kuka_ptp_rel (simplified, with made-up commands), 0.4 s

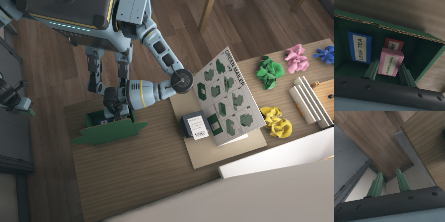R joints 103 38 -82 106 79 -93 63, 493 -164 156, 8 -1 -100, -6 100 -2, 34. L joints 96 53 -95 125 59 -83 102, 417 237 62, 19 9 -98, -45 89 -1, 48. Torso joints 436. Base. Camera 712 471 1095, -37 -1 -93, -19 98 7

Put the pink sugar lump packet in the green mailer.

R: PTP_REL {A1 0.01, A2 0.06, A3 0.04, A4 0.15, A5 0.01, A6 -0.05, A7 0.09}
L: PTP_REL {A1 -2.38, A2 -0.74, A3 -0.90, A4 -1.65, A5 -2.71, A6 1.65, A7 0.16}
L: GRIP(62.6)
